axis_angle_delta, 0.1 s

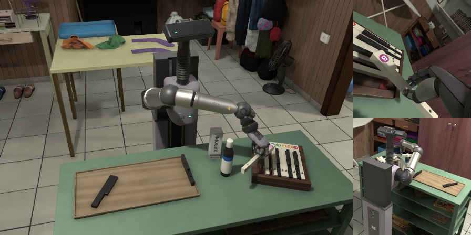R 521 203 129, 1 0 -100, 83 55 1, 9, tips 12 28 104, 21 49 106, 5 50 106, -8 36 47. Base. Camera 1377 -358 945, -81 20 -55, 23 97 2

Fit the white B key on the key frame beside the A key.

position: -5.8 4.8 -2.5; rotation: 0.03 0.00 1.00 25.0; gripper: 0.0; thumb: 0.2 1.6 -0.6; index: -0.2 -0.8 -0.3; middle: -0.1 -0.8 -0.4; ring: 0.0 0.0 0.0
